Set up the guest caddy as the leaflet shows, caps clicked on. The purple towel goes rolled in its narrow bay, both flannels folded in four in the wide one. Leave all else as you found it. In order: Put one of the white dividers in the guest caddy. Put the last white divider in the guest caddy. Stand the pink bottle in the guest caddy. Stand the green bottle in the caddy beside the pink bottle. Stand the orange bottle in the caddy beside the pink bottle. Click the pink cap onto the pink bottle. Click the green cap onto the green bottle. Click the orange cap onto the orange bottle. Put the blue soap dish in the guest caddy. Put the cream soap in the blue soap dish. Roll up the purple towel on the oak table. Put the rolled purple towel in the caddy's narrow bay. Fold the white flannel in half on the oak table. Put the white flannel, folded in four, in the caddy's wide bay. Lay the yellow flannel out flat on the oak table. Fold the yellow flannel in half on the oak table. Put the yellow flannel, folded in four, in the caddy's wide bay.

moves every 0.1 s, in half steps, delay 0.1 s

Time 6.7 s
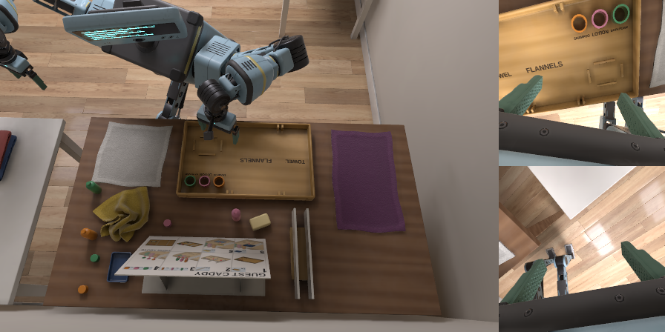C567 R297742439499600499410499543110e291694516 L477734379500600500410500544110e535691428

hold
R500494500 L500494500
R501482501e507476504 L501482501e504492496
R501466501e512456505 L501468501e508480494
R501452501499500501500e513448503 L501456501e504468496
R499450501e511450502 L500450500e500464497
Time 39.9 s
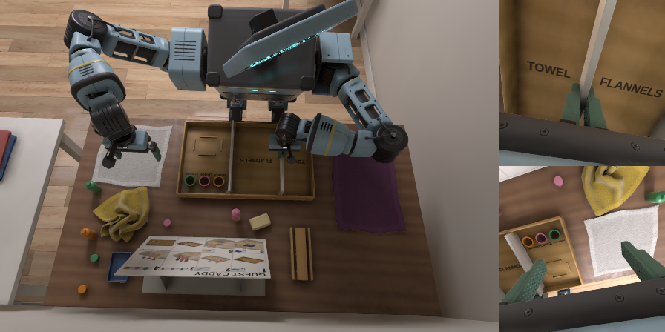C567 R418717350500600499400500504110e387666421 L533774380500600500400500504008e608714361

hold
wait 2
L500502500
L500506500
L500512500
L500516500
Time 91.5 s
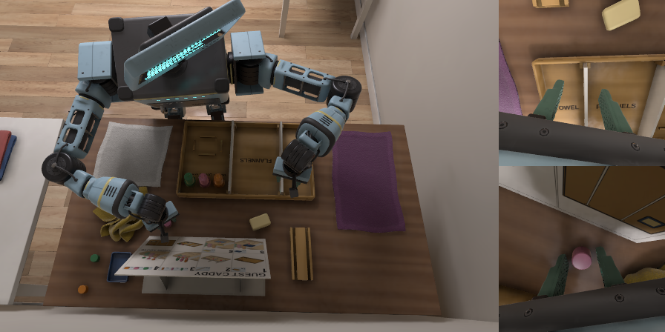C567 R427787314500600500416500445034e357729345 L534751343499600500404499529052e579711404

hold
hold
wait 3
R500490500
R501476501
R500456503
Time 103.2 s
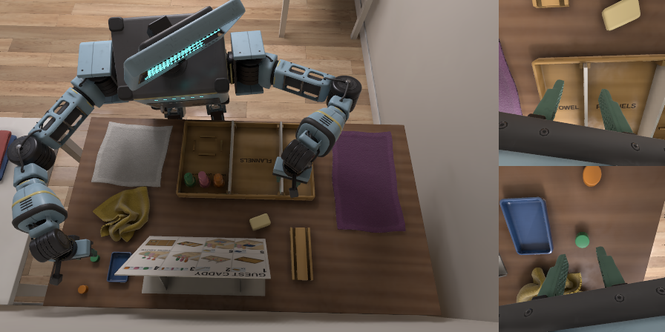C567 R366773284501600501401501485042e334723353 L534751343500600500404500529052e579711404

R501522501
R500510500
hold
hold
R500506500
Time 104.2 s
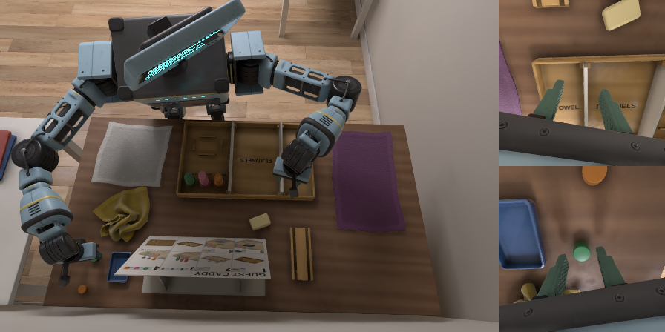C567 R366784284500600500401500485042e334726354 L534751343499600500404499529052e579711404

R501522499
R500514500
R500506500
R500502500
hold
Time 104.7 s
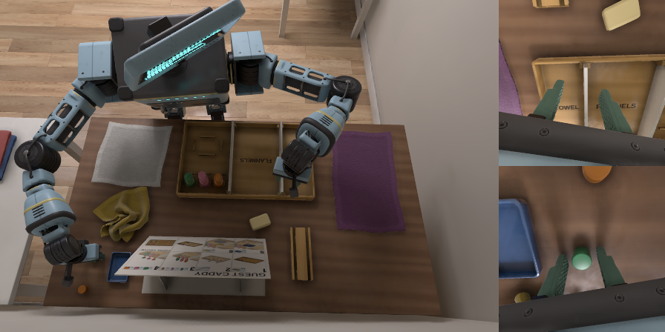C567 R366787284500600500401500485042e335728354 L534751343499600500404499529052e579711404

hold
R500500500500502500460
R500500500500502500460
R500500500500500500463
hold
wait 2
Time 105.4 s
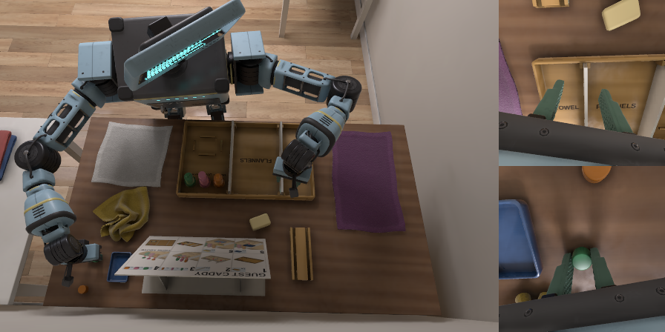C567 R366787284500600500401500485026e335728354 L534751343499600500404499529052e579711404

R499490501
R500476503
R500454506
R502438510
R508432518500496500500
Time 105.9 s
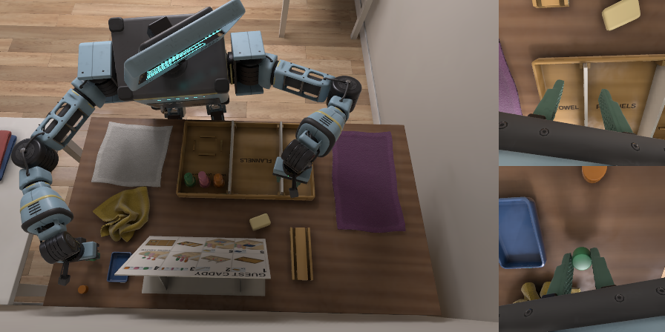C567 R366778285500600500401500485026e333724354 L534751343499600500404499529052e579711404

R520434526501492501500
R536448540501488501500e488474508
R553464555500482500500
R563474561501478499500
R563478561503478500500
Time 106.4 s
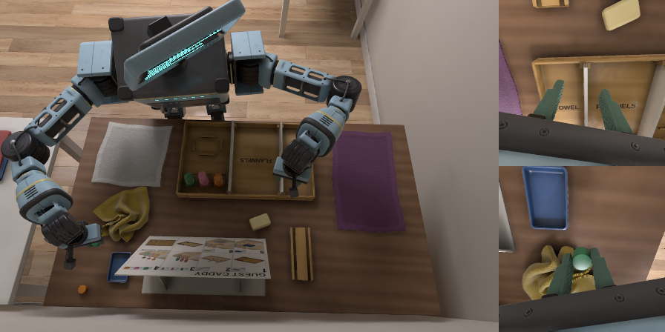C567 R377765297500600499404500472026e329719356 L534751343499600500404499529052e579711404

R565480563503476500500
R565482560501476499500
R565480560501478499500e508490494
R566480561500478500500e514486491
R566482561500478500500
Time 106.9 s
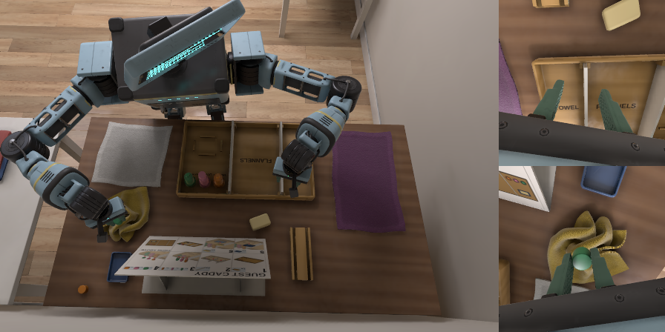C567 R395759314500600499413499451026e332717355 L534751343499600500404499529052e579711404

R567484560501478499500
R567488560503478500500
R569490558501478501500
R570492557500478500500
R570492557501478499500e550490477
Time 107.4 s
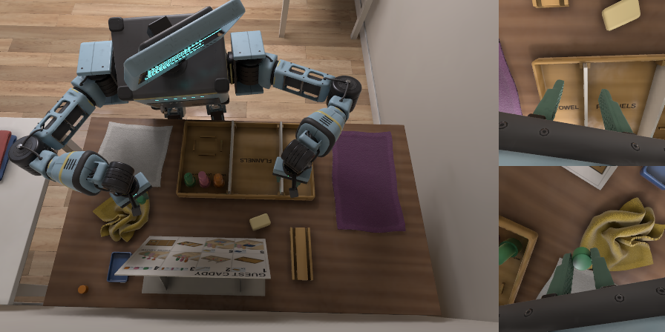C567 R412756329499600500423499436026e339716350 L534751343500600500404499529052e579711404

R571494555501480499500e555490477
R571498555500480500500e561494476
R573500554500480500500e567492479
R571500552500482500500
R573500554501480499500
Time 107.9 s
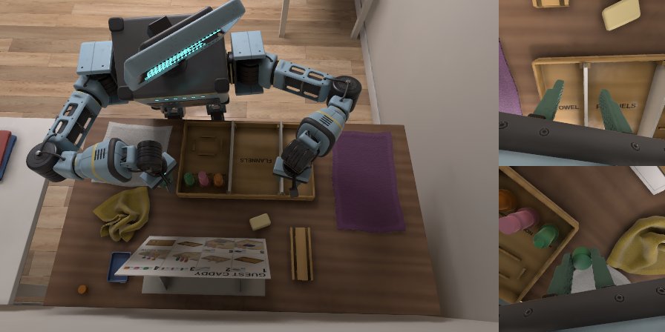C567 R435755346500600500439499421026e359713343 L534751343499600500404500529052e579711404

R570504551501482499500
R549516535500488500500
R524528518500492500500
R507526507
R501518501
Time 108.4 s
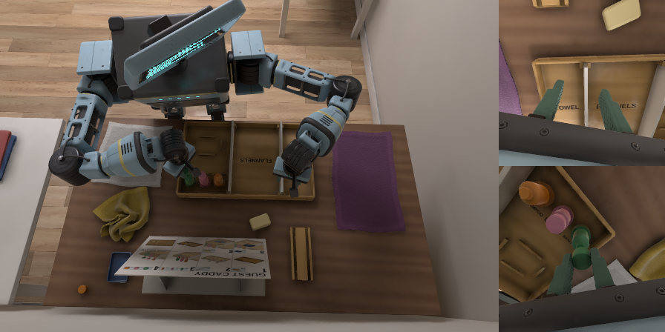C567 R446759354500600500448500415026e371715341 L534751343499600500404499529052e579711404

hold
R500502500
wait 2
R500502500
R501506501
R501506501
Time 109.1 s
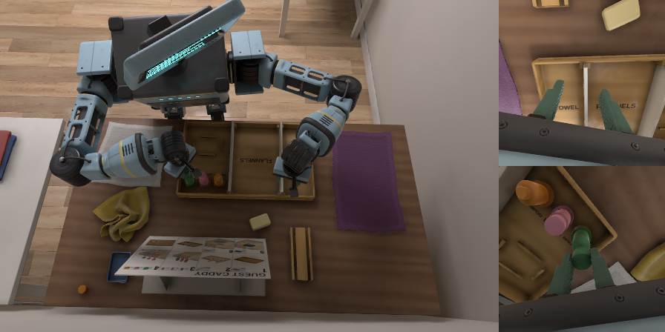C567 R446761354500600500448500415026e371717341 L534751343499600500404499529052e579711404

R501506501
R500508500
R500510500
R500512500
R500512500
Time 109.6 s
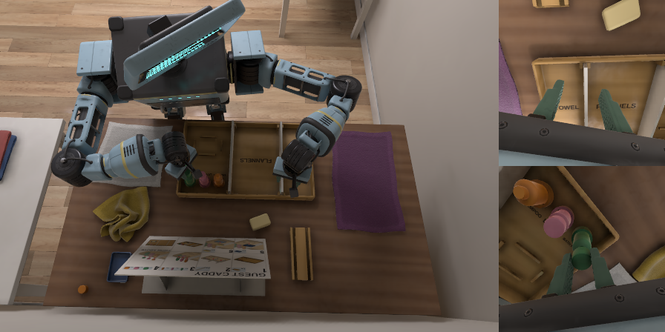C567 R446763354500600500448500415026e371718341 L534751343499600500404499529052e579711404

R500510500
R500508500
hold
hold
hold
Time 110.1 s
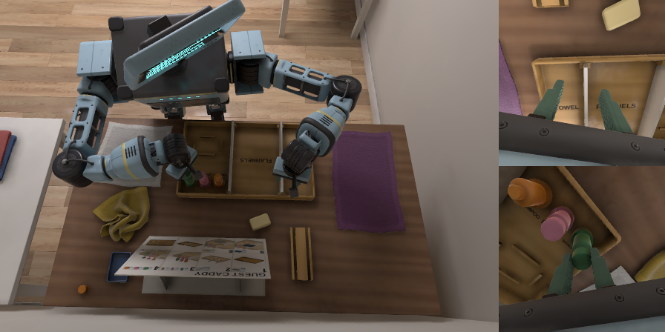C567 R446765354500600500448500415026e371719341 L534751343499600500404499529052e579711404

hold
R499502499
R500506500
R500508500
R500508500
R500508500
R499510501
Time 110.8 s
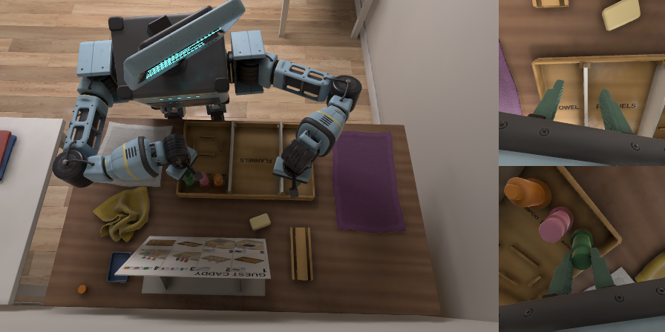C567 R446767354500600500448500415026e371720341 L534751343499600500404499529052e579711404

R499512501
R500512500
R500512500
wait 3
R499508501
R499504501
R500500500
R500496500
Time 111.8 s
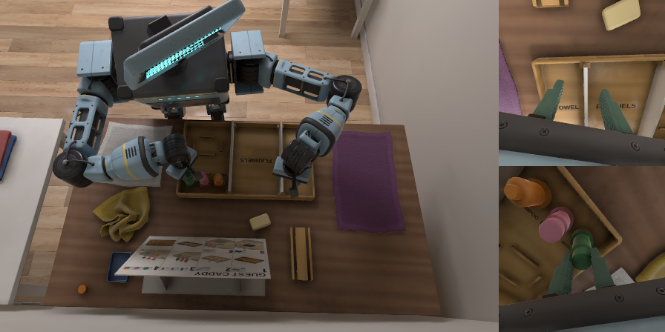C567 R446767354500600500448500415026e371720341 L534751343499600500404499529052e579711404

R500492500
R500492500
R500494500
hold
hold
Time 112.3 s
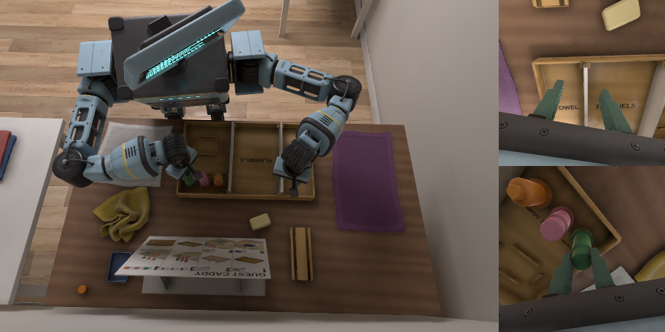C567 R446765354500600500448500415026e371720341 L534751343499600500404499529052e579711404

hold
R500502500
R500504500
R500506500
R500506500
R500506500
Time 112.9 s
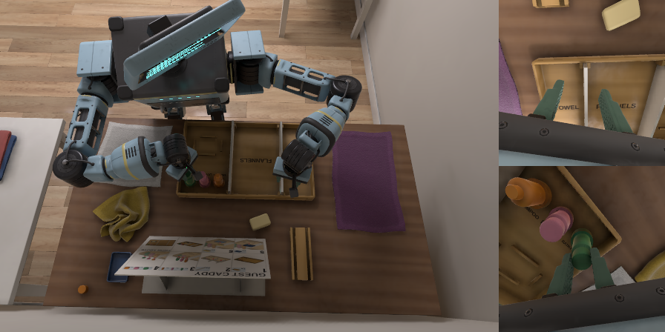C567 R446766354500600500448500415026e371720341 L534751343499600500404499529052e579711404

R500504500
hold
hold
R500502500500500500516
hold
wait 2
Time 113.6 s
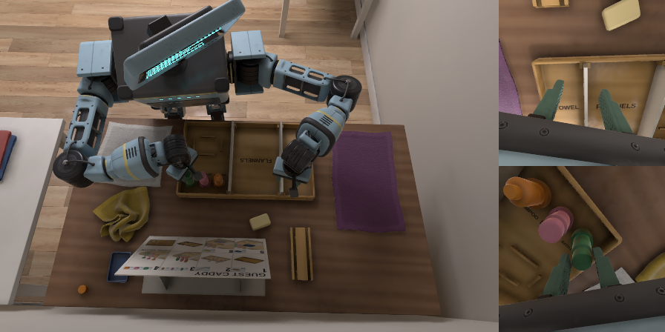C567 R446767354500600500448500415042e371721341 L534751343499600500404499529052e579711404

hold
hold
R500490500
R500478500
R499462499e499472499
R491452495500504500500
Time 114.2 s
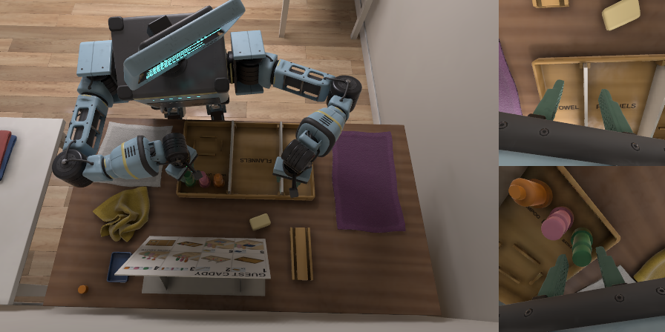C567 R446764354500600500448500415042e371719341 L534751343499600500404499529052e579711404

R469458478497510497500
R445474459496518496500
R429492450496522496500
R426500448496524496500
R426502448496524496500
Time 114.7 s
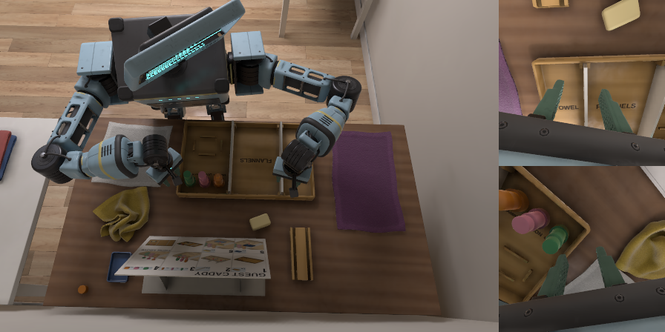C567 R433756345503600497436499423042e359715343 L534751343499600500404499529052e579711404

R426502448496524496500
R425502449496524496500e423500533
R424502446494524495500
R426502445493524496500
R429504445494524498500
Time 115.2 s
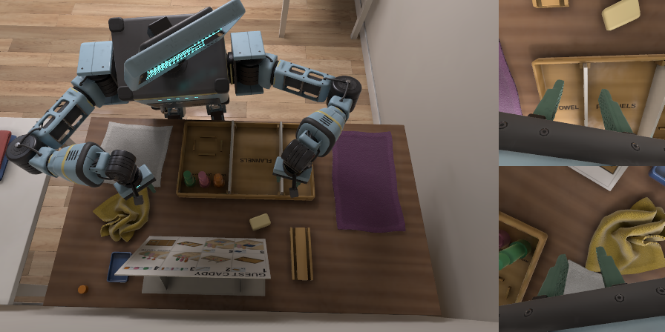C567 R412757330506599491420499440042e337716352 L534751343499600500404499529052e579711404

R430504441494524498500
R432504438493522496500
R435506435493522496500
R438508432493522496500
R443510428493520496500e487500512
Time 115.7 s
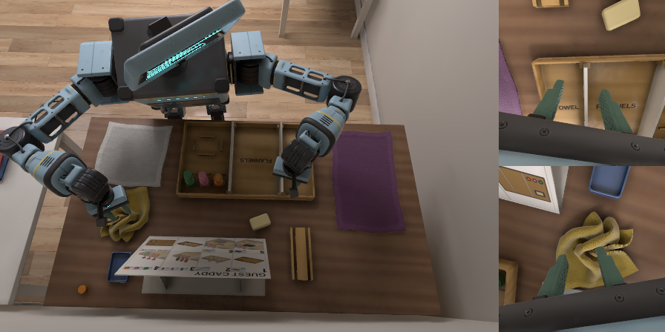C567 R391758311507598483408500461042e324719360 L534751343499600500404499529052e579711404

R447510424493520499500e492498506
R450512421493520499500e501502499
R453514418493520499500
R455510418490518499500
R457514419490518499500
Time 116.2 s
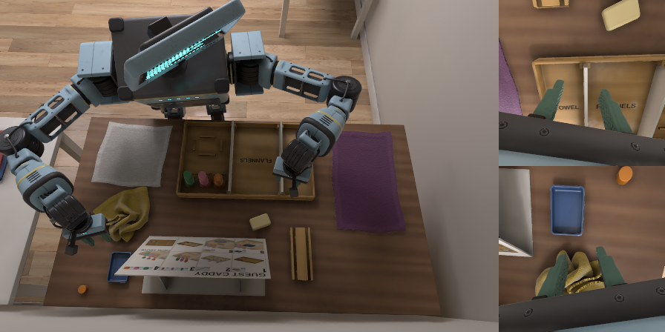C567 R378761291505597477403499478042e324719360 L534751343499600500404500529052e579711404

R458512418490518499500
R459512416493518499500
R459512416493518499500
R460514419490518499500e537500477
R464522426490516499500e538504478
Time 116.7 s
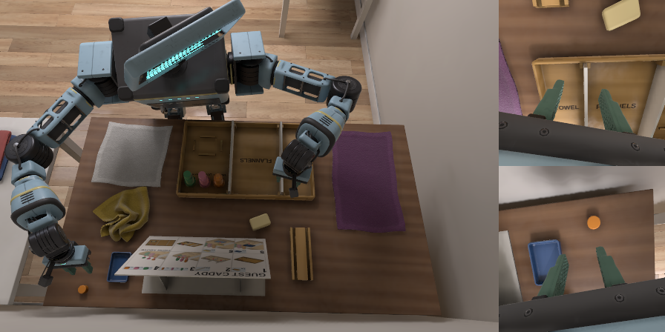C567 R366765269501595470400500495042e332721355 L534751343500600500404500529052e579711404

R471530439493512499500e540508476
R484544464497506500500
R496544486497502500500
R503536497
R503522500
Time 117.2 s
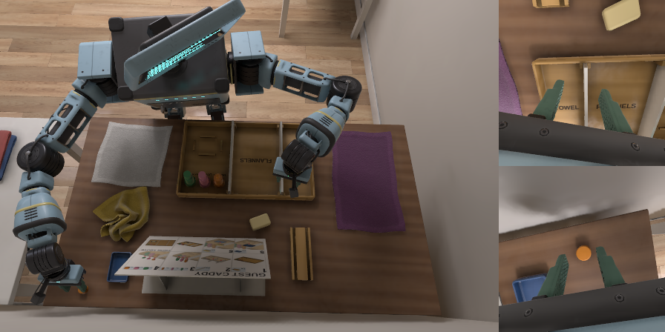C567 R361776258499594466400500503042e340725350 L534751343500600500404500529052e579711404

R503510500
hold
hold
hold
R500506500
R500512500
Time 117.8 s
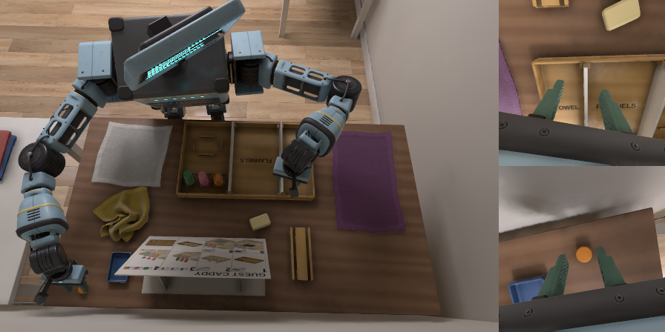C567 R361778258499594466400500503042e340726351 L534751343499600500404499529052e579711404

R500520500
R499526499
R499530499
R499530499
R499522501
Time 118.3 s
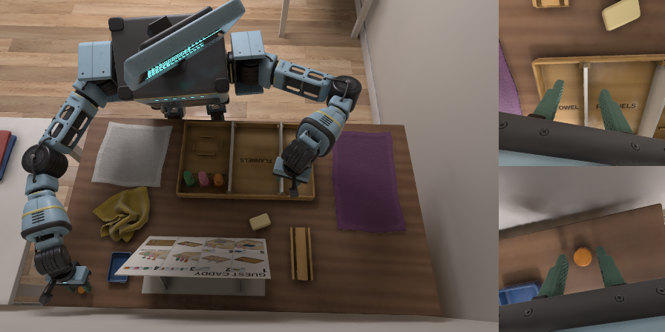C567 R361784258499594466400500502042e340729351 L534751343499600500404499529052e579711404

R499512501
R499506499
hold
R500500500
hold
R499500501500500500460
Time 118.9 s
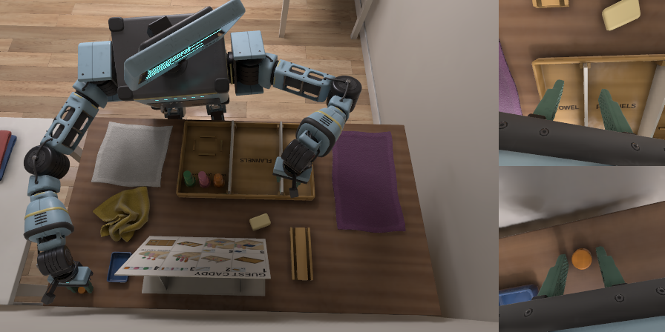C567 R360787258499594466400500503042e341730351 L534751343499600500404499529052e579711404

R500500500500500500460
R500500500500500500463
hold
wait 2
R500490503
R499476507
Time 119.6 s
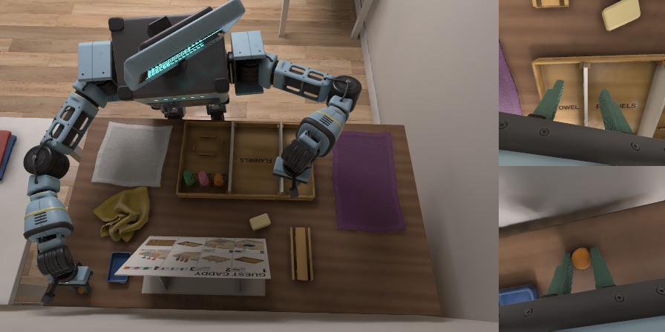C567 R360787258499594466400500502026e341730351 L534751343499600500404499529052e579711404

R499456513
R504440520e474470512
R508434531500496500500e467466513
R515438543501492501500
R528450559503486500500
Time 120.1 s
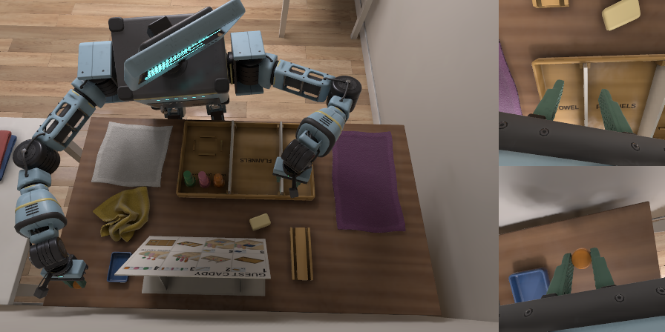C567 R361774262499594465400500501026e334725353 L534751343499600500404499529052e579711404

R539464574501480499500
R543472581501478499500
R544476579503478500500
R547476579503476500500e469486526
R546478581501476499500
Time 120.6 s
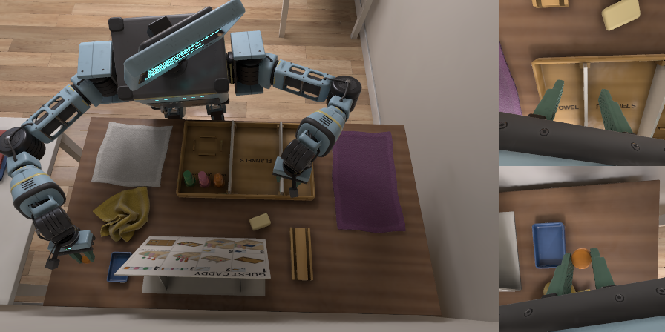C567 R372762284506594466402499482026e321721363 L534751343499600500404499529052e579711404

R549478581501476499500
R554478577501476499500
R558482573503478500500
R562482571503478500500
R565484568501478499500
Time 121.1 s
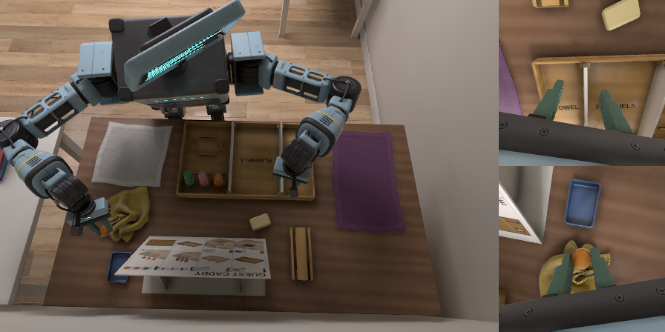C567 R385757303513594468407500463026e318719366 L534751343499600500404499529052e579712404

R569488564501478499500
R573490559500480500500e527490476
R576492554500482500500e534486471
R579494549500482500500
R584498547501482499500
